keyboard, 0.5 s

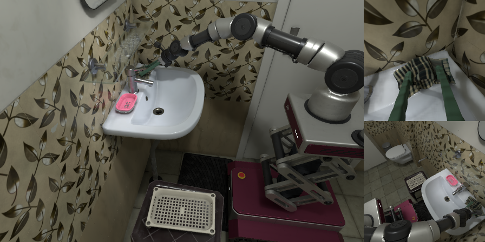R -207 656 1123, -75 61 24, 30 0 95, 63. Camera 1501, 0 68 73, 100 0 0

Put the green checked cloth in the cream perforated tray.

> d3 r3 s1 x21
